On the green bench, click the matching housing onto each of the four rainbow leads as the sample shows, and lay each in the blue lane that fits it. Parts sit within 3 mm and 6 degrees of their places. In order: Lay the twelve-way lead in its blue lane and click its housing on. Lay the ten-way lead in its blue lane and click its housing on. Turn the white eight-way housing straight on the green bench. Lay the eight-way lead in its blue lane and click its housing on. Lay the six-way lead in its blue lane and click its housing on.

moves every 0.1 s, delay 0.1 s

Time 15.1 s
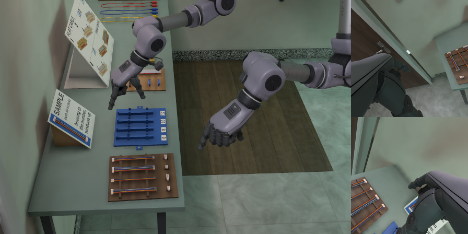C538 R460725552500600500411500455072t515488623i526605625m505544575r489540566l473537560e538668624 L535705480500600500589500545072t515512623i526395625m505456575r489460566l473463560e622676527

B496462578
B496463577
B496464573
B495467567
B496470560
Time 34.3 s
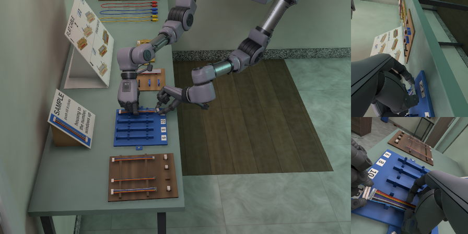C538 R461780610513599503489505401006t515531609i522558610m505545562r488543556l472540551e505721695 L484778612427566480538514408010t516471624i522435625m505455563r488457555l472460551e576740659

L499501499
hold
L499500499
L498500498500502500500
L498500497500503500500t501488497i499512496
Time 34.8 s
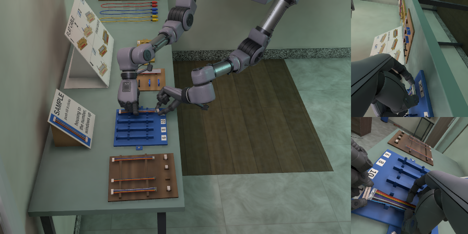C538 R461780610513599503489505401006t515531609i522558610m505545562r488543556l472540551e505721695 L484778612427566480538514408010t516471624i522435625m505455563r488457555l472460551e576740659

L499499496500505500500
L500500498500507499500
L498499499500509500500
L497500499500510500500
L498501499500510500500
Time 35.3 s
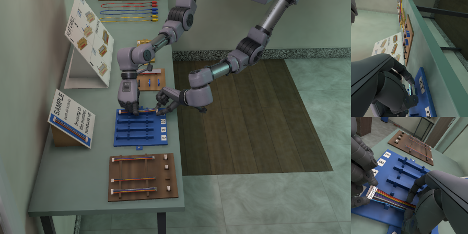C538 R461780610513599503489505401006t515531609i522558610m505545562r488543556l472540551e505721695 L482778611426566488527514405010t515471624i522436625m505455563r488457555l472460551e574735653

L500500500500506500500
hold
hold
hold
hold
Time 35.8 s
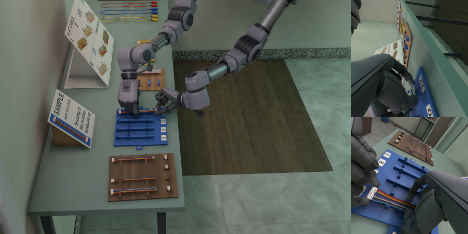C538 R461780610513599503489505401006t515531609i522558610m505545562r488543556l472540551e505721695 L482778611425566495518514403010t515471624i522436625m505455563r488457555l472460551e571730648

Rt502508496i499493497 Lt502491498i499508498
Ri499494497 Lt501497499i500503499
Rt502507497i499495497 Lt500501500i500499500
Rt502506497
Rt502506498 Lt500501500i500499500
Rt502505498i500495498 Lt500501500
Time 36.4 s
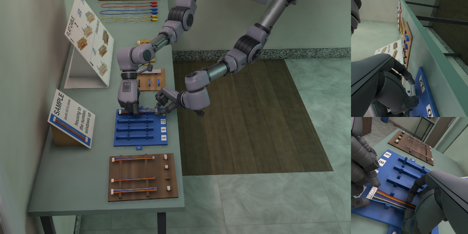C538 R461781610514599503489505401006t515531608i522558610m505545562r488543556l472540551e505721695 L482778611425566495519514403013t515472624i522434625m505455563r488457555l472460551e571730648

Rm500500501 Lt500503500i500497500
Rr500499501 Lt500504500i500497500
Rl500500501 Lm500501502r500501502l500501502
Lm500501506r500502506l500501504
Li500499500r500502508l500501504
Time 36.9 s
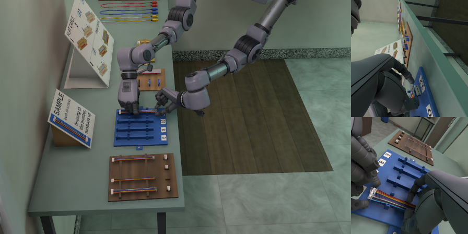C538 R461781610514599503489505401006t515531608i522558610m505545563r488543556l472540551e505721695 L482778611425566495519514403018t515476624i522431626m505455563r488457556l472460552e571730648

Lm500500506r500502506l500501504
R500501500 L501500500m500500506r500501505l500501504
L507500500l500501503
L513499500l500501502
L513499498501498499500r500500501l500501501
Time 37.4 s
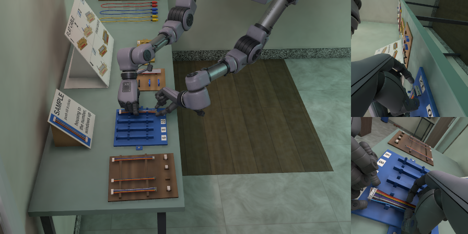C538 R461781610514599503489505401006t516531608i522558610m505545563r488542557l472540552e505721695 L483778611425566495519514403018t515477624i523430626m505456573r489460565l473462558e572731648

L509500495501496499500
L506500491502493500500
Rm500499501 L504501489502492500500
L501501490501493500500
L499500494501495500500
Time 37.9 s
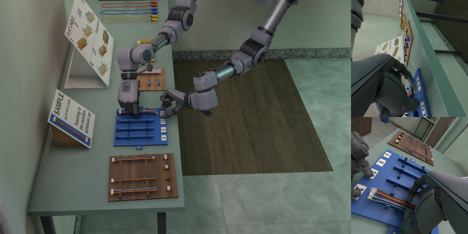C538 R461781610514599503489505401006t516531608i522558610m505545563r488542557l472540552e505721695 L488778608426567490528516405019t515477624i523430626m505456574r489460566l473463559e577736650

hold
hold
hold
R501493501 L504493500
R501485501 L509484501500501500500
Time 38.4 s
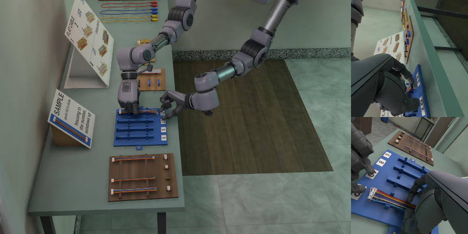C538 R461781610514599503489505401005t516531608i522558610m505544564r488542557l472540552e505721695 L488778606427567487532517407019t515477624i523430626m505456574r489460566l473463559e578736650

R495480504500501500500 L517480505499505500500
R485481509500503500500 L524479509498509500500
R472488515500505500500 L526482513498513499500
R465495518500506500500 L525485514499514499500
R466498517500506500500 L520489511499512500500
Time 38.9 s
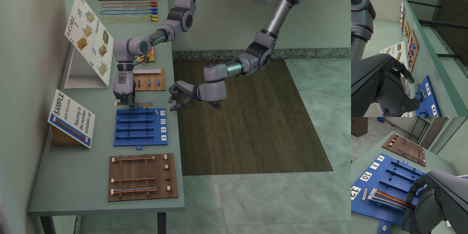C538 R456772614514599502485504401005t516531608i522558610m505544564r488542557l472540552e503723697 L498768610426567494521515403019t515477624i523430626m505456574r489460566l473463559e583740652

R473499514500505500500 L516492508499510500500
R482500510500504500500 L511494506499507500500
R489500506 L507496504500504500500
R495500503500501500500
R499500500
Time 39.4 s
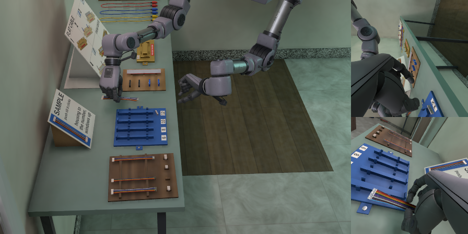C538 R443772620514599501477504403005t516531608i522558610m505544564r488542557l472540552e496722701 L505764614426567505505513401019t515477624i523430626m505456574r489460566l473463559e586741651

hold
L500500500
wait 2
B503502501
B509507504
B519514507
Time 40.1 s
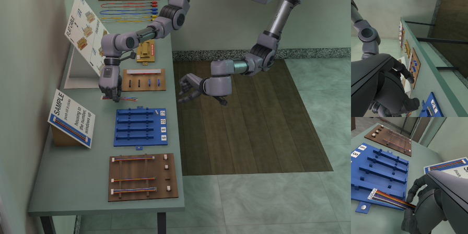C538 R442772620514599501476505403005t516531608i522558610m505544564r488542557l472540552e496722700 L506764614426567505505513401019t515477624i523430626m505456574r489460566l473463559e587741650

B529522511
B537528515
B544534518
B547537519
B551539520
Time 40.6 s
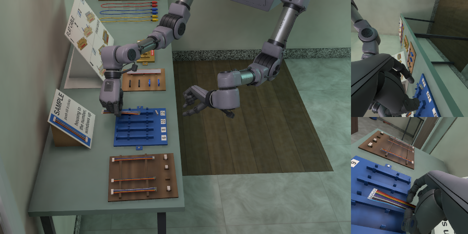C538 R447772593514599502481504402005t516531608i522558610m505544564r488542557l472540552e497722676 L510764590426567502510513401019t515477624i523430626m505456574r489460566l473463559e590741631

B550538520
B550538520
B546536519
B541531517
Rt501504499i500495497 B534526514
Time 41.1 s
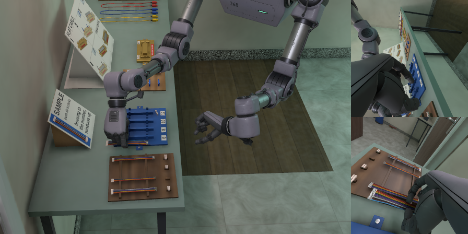C538 R457772549514599503488504401005t516531608i522558610m505544564r488542557l472540552e500722636 L520763551426567496517513402019t515477624i523430626m505456574r489460566l473463559e597741597

B525519510
B514511506
B505504502
hold
hold
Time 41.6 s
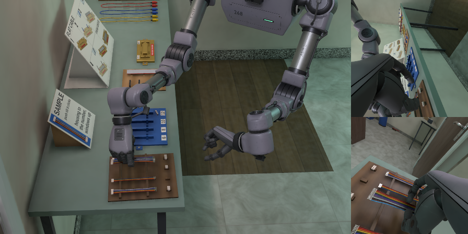C538 R463772530514599503492504400006t515530609i522557609m505544564r488542557l472540552e503722618 L526763534426567494520513403019t515477624i523430626m505456574r489460566l473463559e601741583

hold
Rt501506498
hold
hold
R500507499
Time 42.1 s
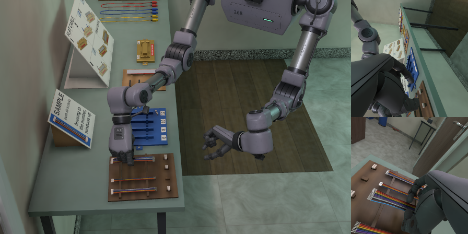C538 R463772531514599503491504400005t515530609i522557609m505544564r488542557l472540552e503722619 L526764535426567494520513403019t515477624i523430626m505456574r489460566l473463559e600741583

R501513498
R501515498500499500500
R501514499
R500512499
R500510499
